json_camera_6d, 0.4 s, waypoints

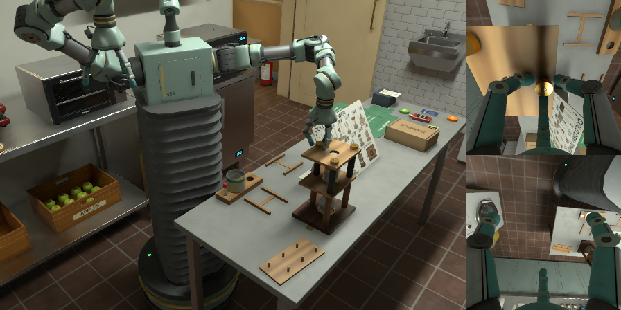R -352 -231 1174, 1 86 51, 92 -20 33, 142, tips 0 -82 147, 71 41 147, -71 41 147. L 320 -43 1449, 1 86 50, -97 -11 20, 37, tips 0 27 146, 22 -13 146, -23 -13 146. Base. Camera 1001, -1 -86 -51
{"right": {"position": [-0.352, -0.231, 1.174], "rotation": [-0.383, -0.468, 0.797, 0.924, -0.201, 0.326], "gripper": 0.142, "thumb": [0.000, -0.082, 0.147], "index": [0.071, 0.041, 0.147], "middle": [-0.071, 0.041, 0.147]}, "left": {"position": [0.320, -0.043, 1.449], "rotation": [-0.230, 0.491, -0.840, -0.973, -0.110, 0.202], "gripper": 0.037, "thumb": [0.000, 0.027, 0.146], "index": [0.022, -0.013, 0.146], "middle": [-0.023, -0.013, 0.146]}, "base": [0.000, 0.000, 0.000]}

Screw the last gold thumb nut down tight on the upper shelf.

{"right": {"position": [-0.353, -0.232, 1.175], "rotation": [-0.383, -0.468, 0.797, 0.924, -0.201, 0.326], "gripper": 0.142, "thumb": [0.000, -0.082, 0.147], "index": [0.071, 0.041, 0.147], "middle": [-0.071, 0.041, 0.147]}, "left": {"position": [0.320, -0.043, 1.450], "rotation": [0.713, 0.347, -0.610, -0.701, 0.363, -0.613], "gripper": 0.039, "thumb": [0.000, 0.028, 0.146], "index": [0.023, -0.014, 0.147], "middle": [-0.024, -0.013, 0.146]}, "base": [0.000, 0.000, 0.000]}
